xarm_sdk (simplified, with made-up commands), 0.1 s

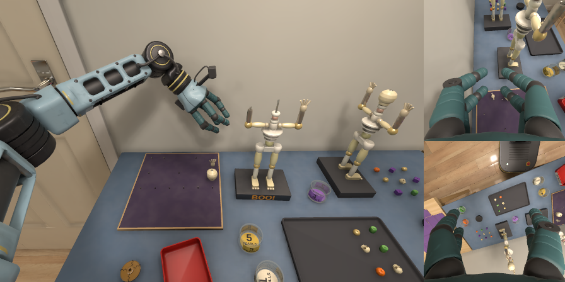R 381 -280 377, 0 0 -100, 0 100 0, 112, tips 19 -66 131, 19 66 131, -19 66 131, -19 -66 131. L 595 172 183, 18 -67 -72, -96 -27 0, 22, tips 19 19 131, 19 -19 131, -19 -19 131, -19 19 131. Base. Head 20 37. Camera 135 30 482, 75 27 -61, 34 -94 0
right.set_servo_cartesian([380.9, -280.3, 376.9, 179.9, -0.1, 180.0])
right.set_gripper_position(850)
right.move_thumb(18.6, -65.9, 131.1)
right.move_index(18.6, 65.7, 131.2)
right.move_middle(-18.6, 65.7, 131.2)
right.move_ring(-18.6, -65.7, 131.2)
left.set_servo_cartesian([595.2, 171.6, 183.0, 179.9, -44.0, -74.5])
left.set_gripper_position(164)
left.move_thumb(18.6, 18.9, 131.0)
left.move_index(18.6, -18.8, 131.2)
left.move_middle(-18.6, -19.3, 130.9)
left.move_ring(-18.6, 18.8, 130.8)
base.move(0.0, 0.0, 0.0)
head.move(19.8, 37.2)

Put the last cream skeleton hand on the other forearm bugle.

right.set_servo_cartesian([380.9, -280.4, 376.9, 180.0, -0.1, 180.0])
left.set_servo_cartesian([595.8, 182.2, 113.1, 179.9, -43.8, -74.4])
left.set_gripper_position(165)
left.move_thumb(18.6, 19.0, 131.0)
left.move_index(18.6, -18.9, 131.2)
left.move_middle(-18.6, -19.0, 130.3)
left.move_ring(-18.6, 18.7, 130.9)
base.move(0.0, -0.1, 0.0)
